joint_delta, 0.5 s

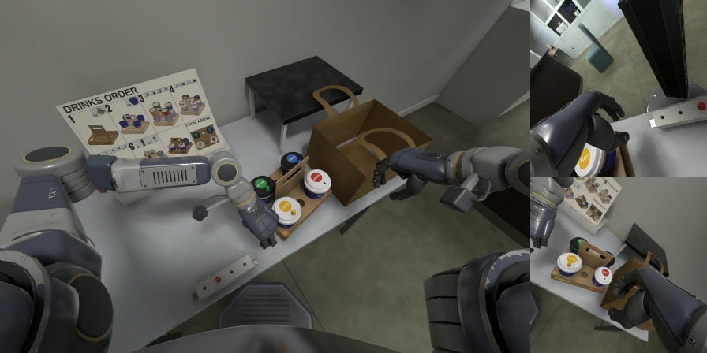R joints 106 101 -84 130 105 -51 -5, 339 -280 322, 0 0 -100, 88 48 0, 24, tips 15 27 124, 24 66 126, 6 66 125, -10 40 66, -22 39 60. L joints 32 73 -107 103 104 -61 -72, 285 16 148, 2 -1 -100, 70 72 1, 28, tips 15 -25 125, 24 -68 125, 6 -68 125, -10 -41 62, -21 -39 57. Torso joints 672. Base. Head 0 56. Camera 103 -1 721, 56 0 -83, 0 -100 0

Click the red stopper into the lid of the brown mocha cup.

R499500501498501497499500t500500500m500500500r500500500l500500500 L696493349617439506378501t500500500i500500500m500500500r500501503l500500502 B500500500
